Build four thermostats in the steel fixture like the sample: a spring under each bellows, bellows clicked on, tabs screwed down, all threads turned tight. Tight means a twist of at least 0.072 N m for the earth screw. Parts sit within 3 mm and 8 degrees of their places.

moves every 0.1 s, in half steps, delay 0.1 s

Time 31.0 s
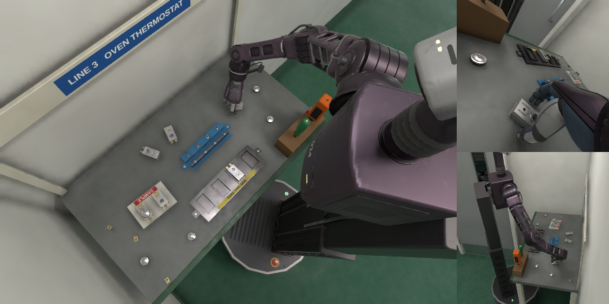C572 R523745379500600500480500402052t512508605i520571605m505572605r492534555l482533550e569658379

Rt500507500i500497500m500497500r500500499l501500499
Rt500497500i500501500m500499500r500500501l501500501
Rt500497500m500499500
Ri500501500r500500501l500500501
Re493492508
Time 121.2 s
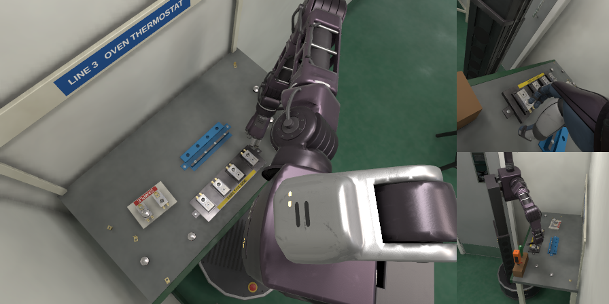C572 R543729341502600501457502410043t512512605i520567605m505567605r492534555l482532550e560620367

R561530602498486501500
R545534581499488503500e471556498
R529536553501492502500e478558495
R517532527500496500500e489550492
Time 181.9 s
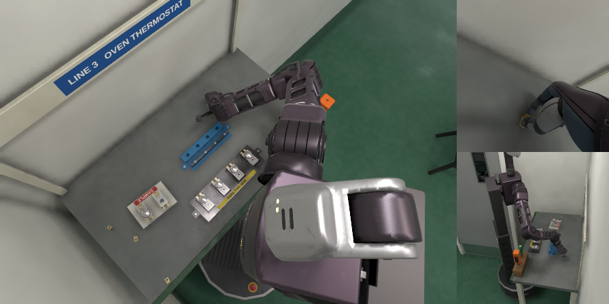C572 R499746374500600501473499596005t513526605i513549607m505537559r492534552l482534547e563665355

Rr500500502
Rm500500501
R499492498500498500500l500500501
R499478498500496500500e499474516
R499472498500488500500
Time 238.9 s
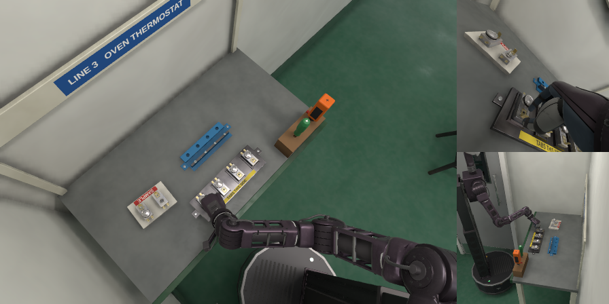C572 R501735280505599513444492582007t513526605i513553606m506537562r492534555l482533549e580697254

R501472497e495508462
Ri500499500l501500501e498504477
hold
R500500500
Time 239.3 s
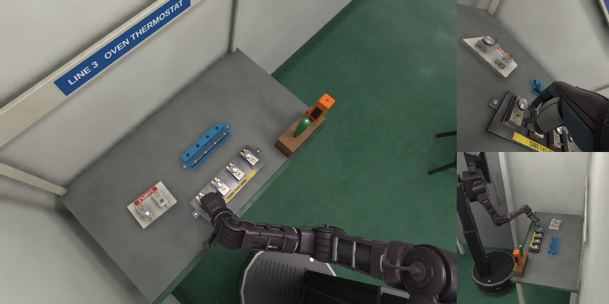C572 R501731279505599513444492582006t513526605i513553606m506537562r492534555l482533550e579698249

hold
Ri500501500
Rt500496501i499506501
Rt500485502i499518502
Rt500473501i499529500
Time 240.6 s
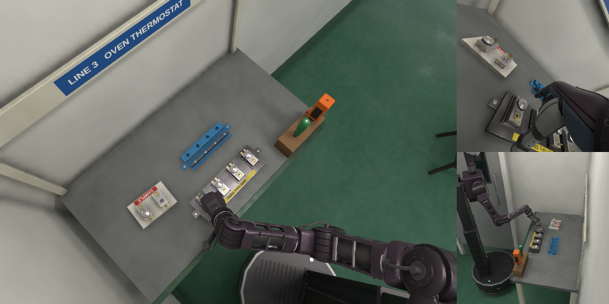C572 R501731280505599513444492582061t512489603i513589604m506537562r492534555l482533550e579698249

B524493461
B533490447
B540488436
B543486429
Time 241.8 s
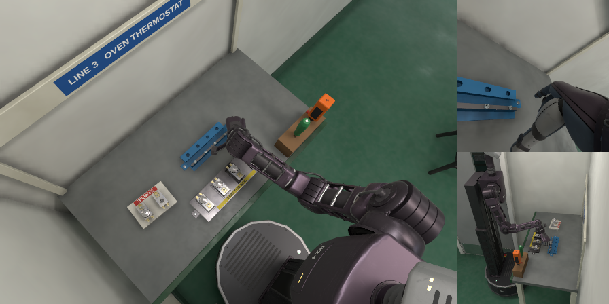C572 R520731345510599509486493599061t512489603i513589604m506537562r492534555l482533550e577698281

hold
hold
hold
hold
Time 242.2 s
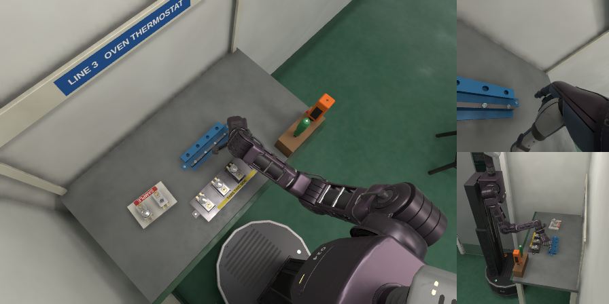C572 R520731344510599509486492599061t512489603i513589604m506537562r492534555l482533550e577698282

hold
hold
R496494497500484500500t500502501i500498501
R495490498499466498500t500509500i499490499
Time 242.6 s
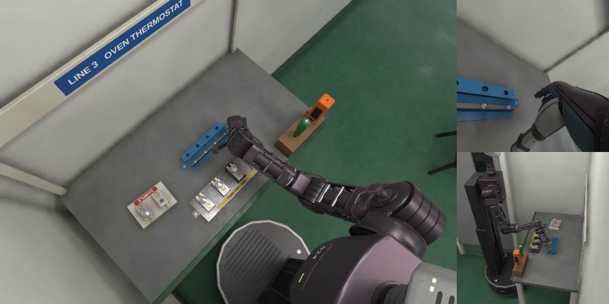C572 R520731344510599509485492599061t512489603i513589604m506537562r492534555l482533550e577698282

R496494500498448496500t500511497i499489497
R493500499500438496500t500512494i500487491
R491504500500430496500i501489487
R491504500500428496500i501490490
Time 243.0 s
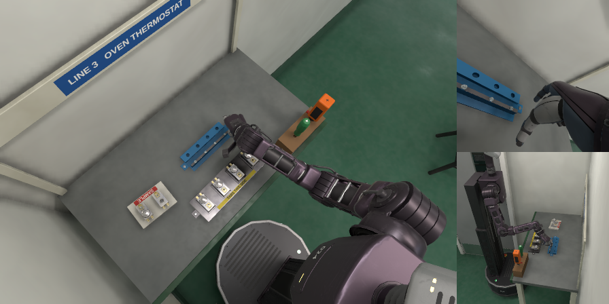C572 R519730345509599513450494586038t514505603i513574599m506537562r492534555l482533550e584697286

R491506500498428496500i501490495
R491506500499430498500t499495490i501490499
R489508501501428497500t499501487i501489500
R489508501501428497500t500509491i500495500
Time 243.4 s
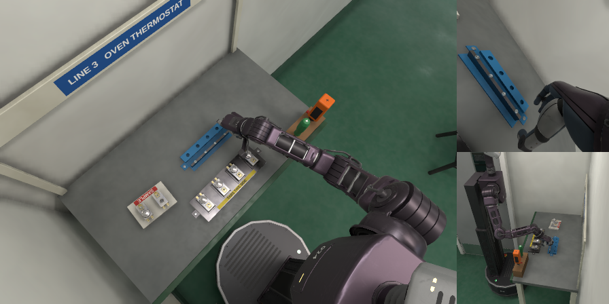C572 R517732345505599516414496551031t513505598i514561591m506537562r492534555l482533550e595692297

R489508501501428497500t501511494i501496500
R491508500501430497500t501511497i500498500
R492508502504430498500t501510499i500500501
R492506502504430498500t500499500i500498500m500500499r500500499l500500499
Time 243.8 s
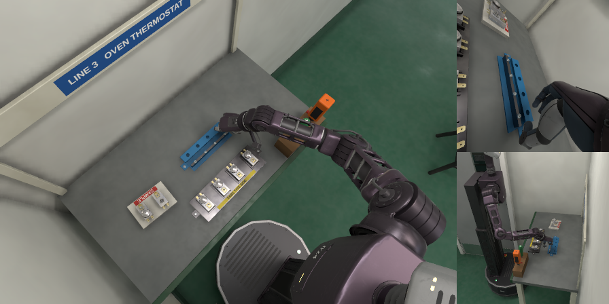C572 R515734346498598519400498504016t514518590i515556591m506537562r492534555l482533550e598683310

R492508502504430498500t500500501i500499500m499500500r500499500l500499500
R492512502502428499500t500502500i500499500
R491516500503434501500r500500501
R491516500503440501500
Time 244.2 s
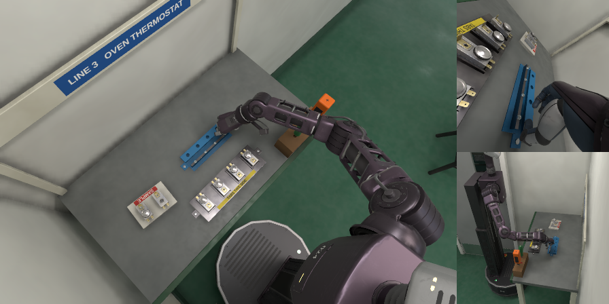C572 R513736347490598518410499456013t514520591i514555592m505537562r492533555l482532550e593677317

R492516497503454501500t500501499i500498499m500500499r500500499l500501499
R495514498503466501500t501502500i500500499m501500500r499500500l500501500
R499514498502480499500i500501500
R499512498502488499500m500500501r500500501
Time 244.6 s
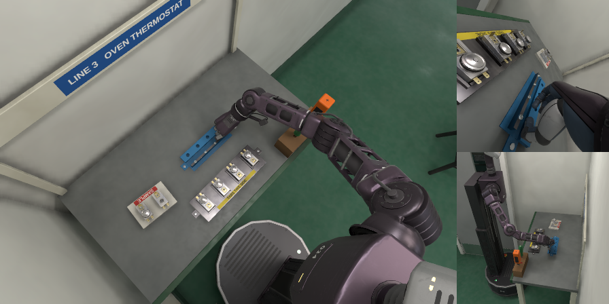C572 R511739347484597516427499431010t514523590i515554591m505537562r491534555l482533550e583676318

R499508498502494499500
R499504498
R501502497
R501502497500500500500
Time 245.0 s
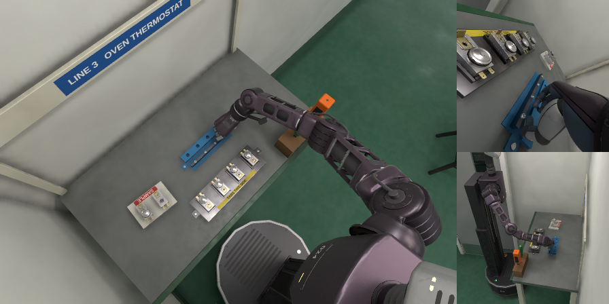C572 R511741347484597516430500428010t515524590i515556592m505537563r492534556l482533550e580675318

hold
hold
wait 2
R501508497
R502516499
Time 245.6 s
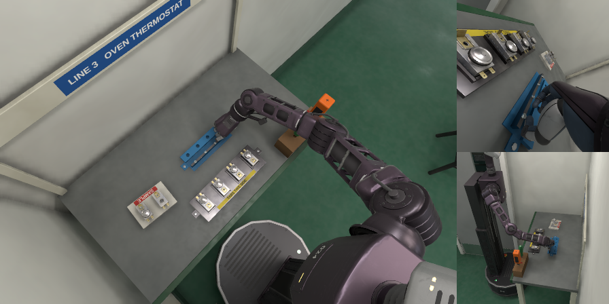C572 R511741347484597516430500428010t515524590i515556592m505537563r492534556l482533550e579676318

R501518497
R499510498
hold
hold
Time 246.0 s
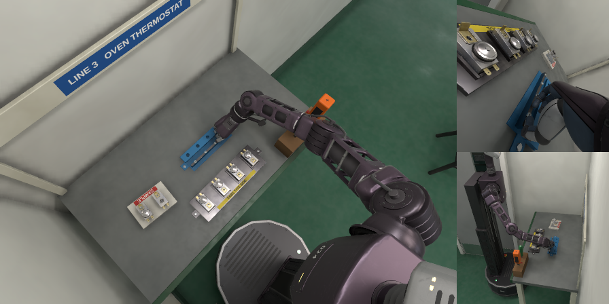C572 R512745347484597516430500428010t515524590i515556592m505537563r492534556l482533550e577676317

hold
R501500497t500504500i501495500
hold
Rt500504500i501495500
Ri500495500
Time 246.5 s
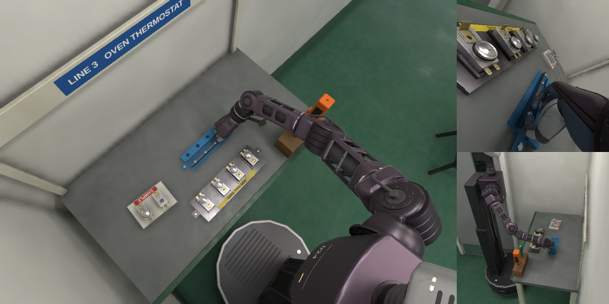C572 R512745347484597516430500428005t515527591i515552592m505537563r492534556l482533550e577676317

Rt500497500i500495500
Ri500495500
Ri501495500
Rt500499500
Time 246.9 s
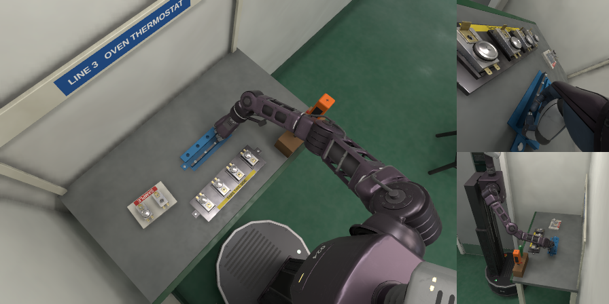C572 R512745347484597516430500428004t515525591i516546592m505537562r492534556l482533550e577676317

Rt500503499i500498499m500500499r500500499l500500499
Rt500504499i500499499m500500497r500500498l500500498
Rt500504499i500499499r500500497
Ri500498499m500500497l500500498
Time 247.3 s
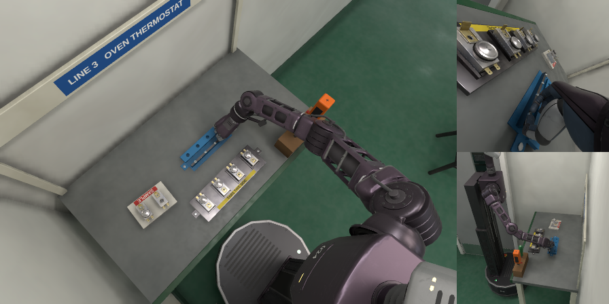C572 R512745347484597516430500428002t515526590i516544591m505537561r492534555l482533549e577676317

R499490498m500500498r500500498l500500498
R499476498t500503499m500500498r500501498
R502464490
R508456474
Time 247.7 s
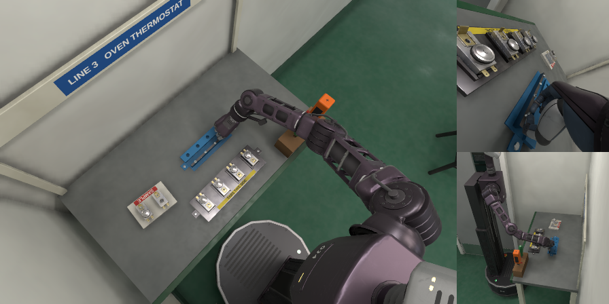C572 R512742347484597516430500429001t515527590i516544591m505537558r492534552l482533547e579676317

R516458450
R525466426501500497500
R530474404500500496500
R534478389498500496500
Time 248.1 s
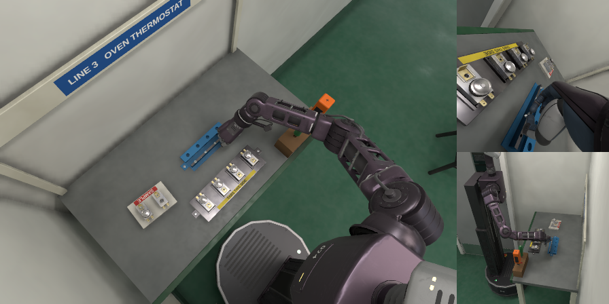C572 R515734336486598517430502429001t514527590i516544591m505537558r492535551l482533547e591676318

R534486384498500496500
R533496387498500496500
R525508408
R517518439
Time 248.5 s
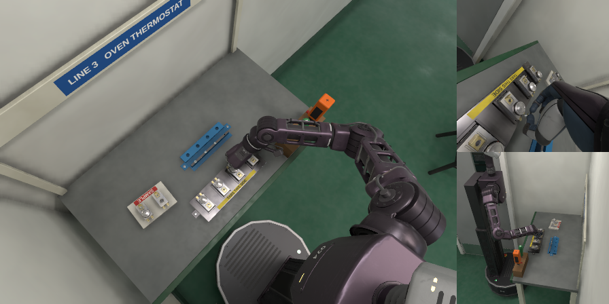C572 R522732313488598516430503429001t514527590i516544591m505537558r492535551l482533547e604677315

R510524469499500498500
R503522488
R498516496
R499510498
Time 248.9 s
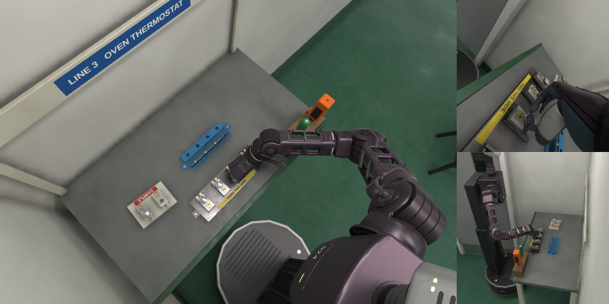C572 R524737308489598516430504429001t514527590i516544591m505537558r492535551l482533547e607679312

hold
R499502498
hold
hold
hold
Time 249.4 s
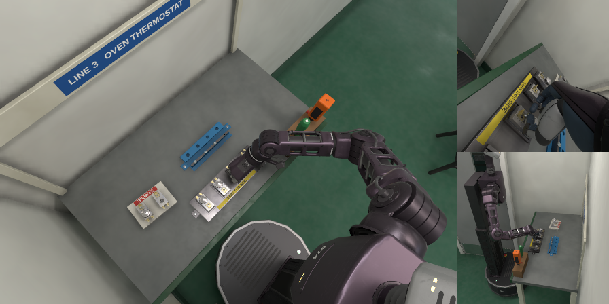C572 R524738308489598516430504429001t514527590i516544591m505537558r492535551l482533547e607679311

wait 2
R504502498499498498500
R506502499496498495500
R504504500
R500506500
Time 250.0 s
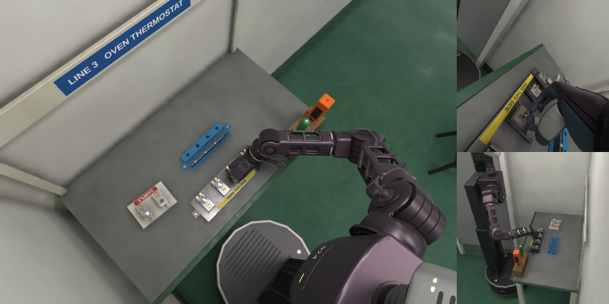C572 R525738308491599514430503428001t514527590i516544591m505537558r492535551l482533547e607679312

hold
hold
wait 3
R497500499
R495502498
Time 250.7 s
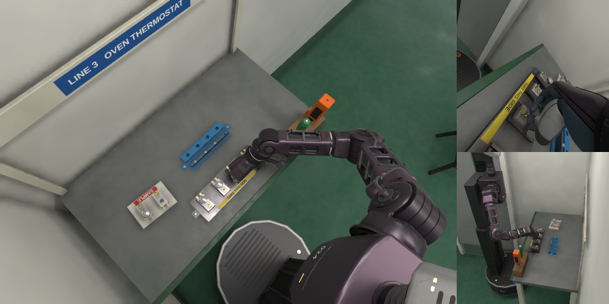C572 R525739308491599514430503428001t514527590i516544591m505537558r492535551l482533547e606679312

R493504499
hold
R497502499
R497502499
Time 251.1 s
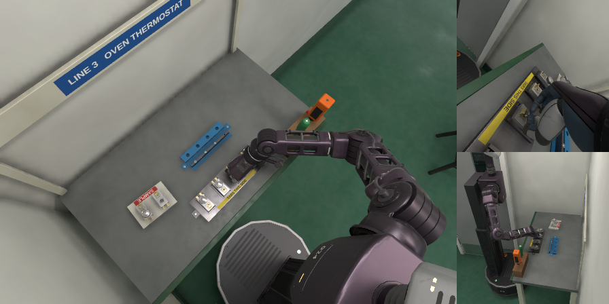C572 R524740308491599514430503428001t514527590i516544591m505537558r492535551l482533547e606680311

hold
R499502498
hold
hold
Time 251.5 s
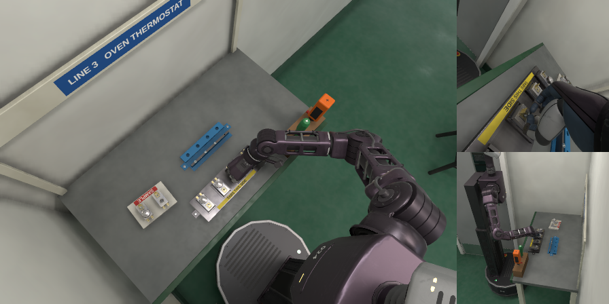C572 R524740308491599514430503428001t514527590i516544591m505537558r492535551l482533547e605680311

hold
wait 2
R499502498t500502500i500499500
R499504498t501500500i500499500
Rt500498500i500502500
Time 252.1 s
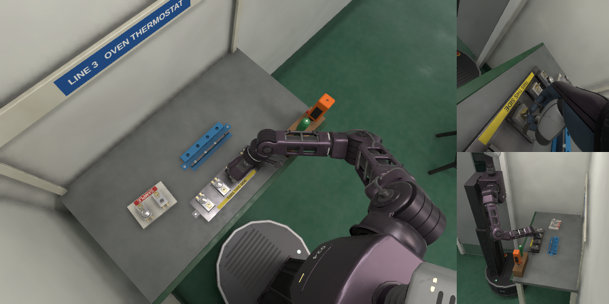C572 R524741308491599514430503428000t514527590i516543591m505537558r492535551l482533547e605680311

R499500498t500492500i499512500m500500501r500500501l500500501
R498486501t499493500i498514500m500500502r500500502
R493470508t500498500m500499503
R479466530501500502500t500502500i499503500m500500503r500500502l500500501
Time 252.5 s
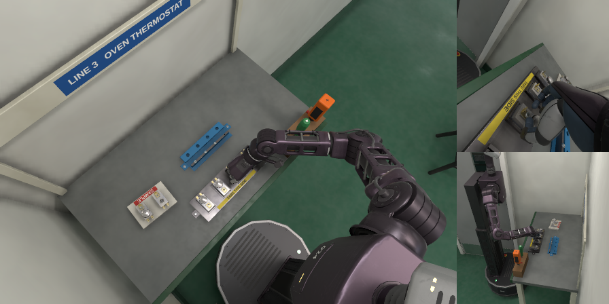C572 R524740308491599514430503428011t514521590i515553591m505537558r492534552l482533547e605680311

R460474552502500504500m500500503r500500502l500500501
R442488574503500505500
R433500587503500505500r500499502l501500502
R434510589501500506500
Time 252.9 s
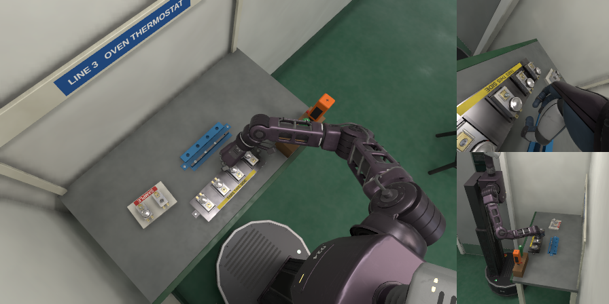C572 R517735318488598515430503428010t514523590i514556591m505536562r492534554l481533548e599678315

R439514582501500506500
R455518559503500505500
R471518538
R485518520
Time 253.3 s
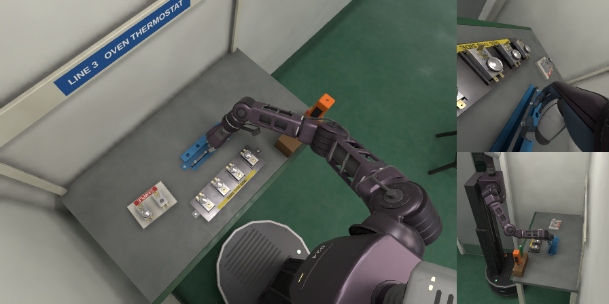C572 R504738335484598515431500428010t514524590i514556591m505536562r492533556l482533550e582678316

R494514510
R498510501
R499506498
hold
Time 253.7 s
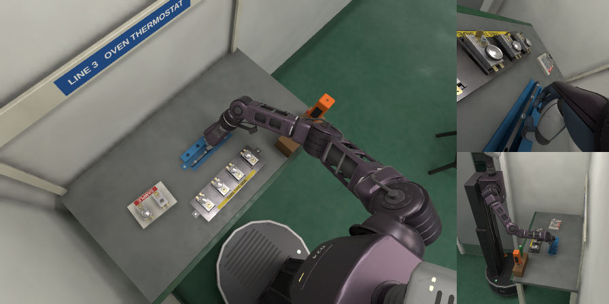C572 R503741338484598515431500428010t514524590i514556591m505536562r492533556l482533550e577678316

hold
R499500498
hold
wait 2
R504510498501502502500
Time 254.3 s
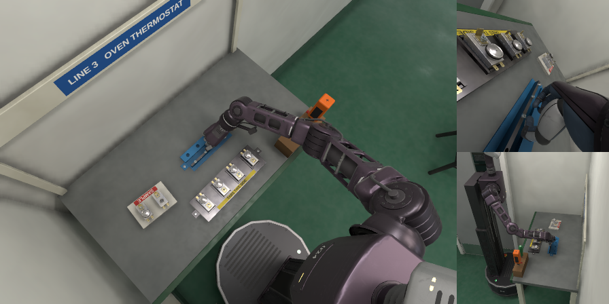C572 R503741338484597516431500428010t514524590i514556591m505536562r492533556l482533550e576678315

R504518498
R503518496
R501510497
hold
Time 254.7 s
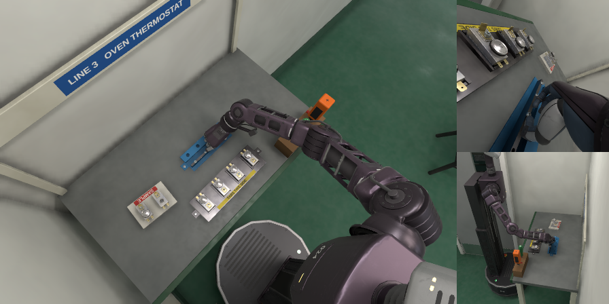C572 R503744338483597516430500429010t514524590i514556591m505536562r492533556l482533550e576679314

R499502498
hold
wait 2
Rt500504500i500496501
hold
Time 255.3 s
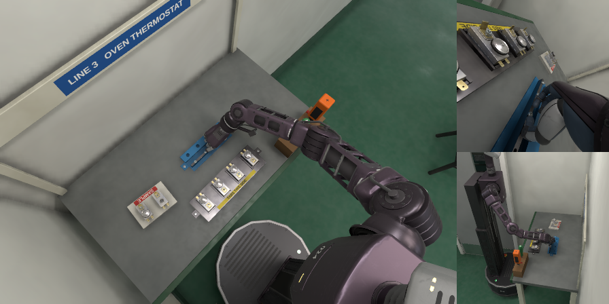C572 R503745338483597516430500429010t514524590i514556591m505536562r492533556l482533550e575679314

Ri500495500
Rt500502500i501495500
Rt500498500i501495500
Rt500497500i501495500
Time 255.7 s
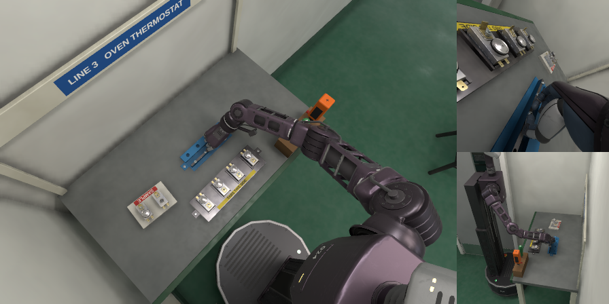C572 R503745338483597516430500429004t514527590i515551591m505536562r492533556l482533550e575679314

Ri500495500
Rt500498500i500496500
Rt500501500i500499500
Rt500504499i500499499m500500499r500501498l500500499
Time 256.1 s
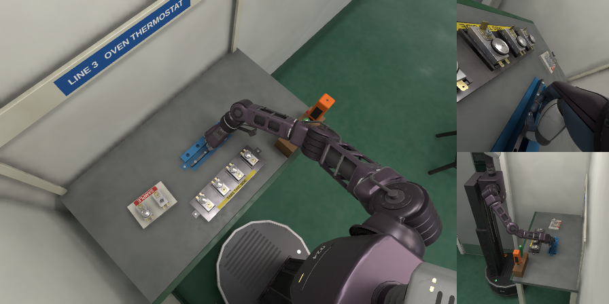C572 R503745338483597516430500429004t514524590i516545591m505536562r492533556l482533550e575679314

Rm500500498r500500498l500500498
Ri500498499m500500497r500500497
R499490498i500498500l500500498
R499474498t500502500m500500498r500500498l500500498
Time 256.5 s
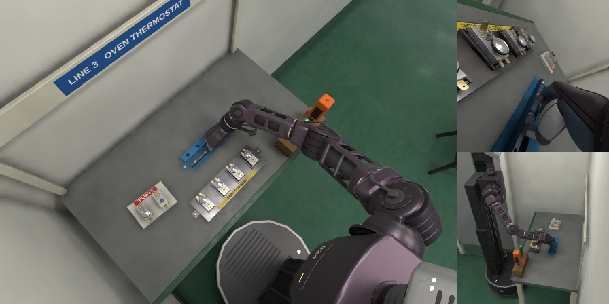C572 R503745338483597516430500429001t514527590i516544591m505536560r492534554l482533548e575679314

R501460488t500503499m500500498r500501498
R506456471i500497499
R511458444501500497500
R515466420
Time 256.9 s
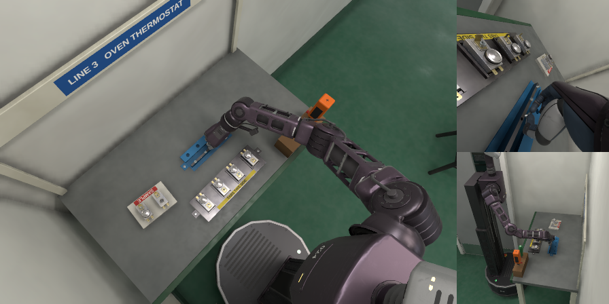C572 R503740337484597516430500429001t514527590i516544592m505536558r492534552l482533547e580678316

R518474398499500498500
R520478382498500496500
R521486375
R520494380498500496500
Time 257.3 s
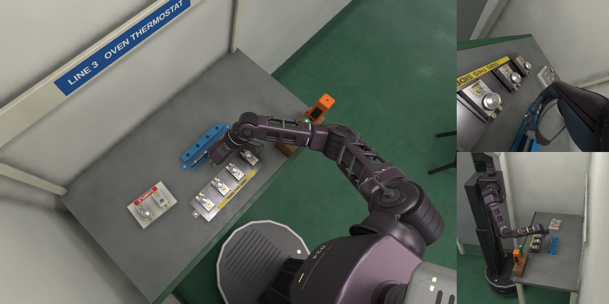C572 R507733317486598516430502429000t514527590i516544592m505536558r492534551l482533546e591680314

R518506398
R512518428499500498500
R505526460
R501524484499498498500
